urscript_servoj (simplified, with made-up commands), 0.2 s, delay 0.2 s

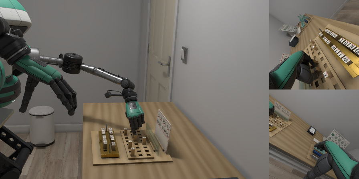R joints -35 70 87 117 90 -98 7, 338 -480 339, 0 0 -100, 100 0 0, 96, tips 15 -12 123, 21 106 124, 4 106 125, -13 107 122, -28 104 102. L joints 88 25 -94 61 115 -50 -66, 620 47 49, 17 1 -99, -7 100 0, 8, tips 15 -30 124, 15 -64 125, 6 -43 74, -10 -40 66, -22 -39 60. Torso joints 240. Base. Camera 470 -1180 579, 11 96 -26, 99 -11 4
right: servoj([-0.6138, 1.2208, 1.5191, 2.0432, 1.5697, -1.7050, 0.1238])
right: rq_move(0)
right: set_thumb([0.015, -0.012, 0.123])
right: set_index([0.021, 0.106, 0.124])
right: set_middle([0.004, 0.106, 0.125])
right: set_ring([-0.013, 0.107, 0.122])
right: set_little([-0.028, 0.104, 0.102])
left: servoj([1.5369, 0.4415, -1.6485, 1.0713, 2.0142, -0.8732, -1.1491])
left: rq_move(233)
left: set_thumb([0.015, -0.030, 0.124])
left: set_index([0.015, -0.064, 0.125])
left: set_middle([0.006, -0.043, 0.074])
left: set_ring([-0.010, -0.040, 0.066])
left: set_little([-0.022, -0.039, 0.060])
set_torso([0.240])
set_base([0.000, 0.000, 0.0000])

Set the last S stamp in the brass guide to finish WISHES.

left: servoj([1.5374, 0.4416, -1.6489, 1.0719, 2.0138, -0.8727, -1.1481])
left: rq_move(249)
left: set_thumb([0.015, -0.034, 0.124])
left: set_index([0.015, -0.060, 0.125])
left: set_middle([0.007, -0.044, 0.074])
left: set_little([-0.021, -0.039, 0.060])
set_base([0.000, 0.000, -0.0002])
